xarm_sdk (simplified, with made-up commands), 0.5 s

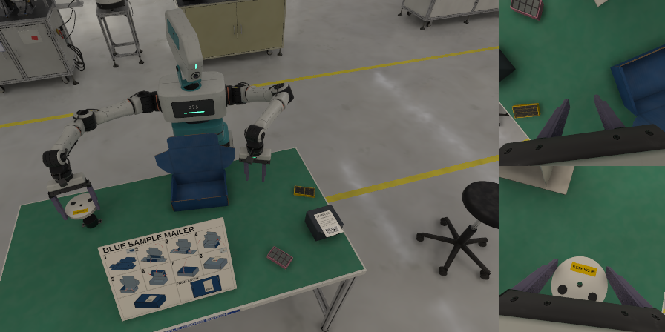R 602 -483 120, 25 7 -97, 26 -97 0, 117. L 528 255 136, 0 0 -100, -25 -97 0, 60. Base. Camera 1448 127 1182, -69 8 -72, 12 99 -1
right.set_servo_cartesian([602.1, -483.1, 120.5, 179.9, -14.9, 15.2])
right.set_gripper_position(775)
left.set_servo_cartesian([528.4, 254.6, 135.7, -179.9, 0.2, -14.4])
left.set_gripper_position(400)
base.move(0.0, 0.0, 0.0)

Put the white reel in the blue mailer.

right.set_servo_cartesian([589.6, -407.7, 122.1, 180.5, -12.7, 12.8])
right.set_gripper_position(704)
left.set_servo_cartesian([528.9, 287.7, 132.3, -179.9, 0.2, -2.7])
left.set_gripper_position(427)
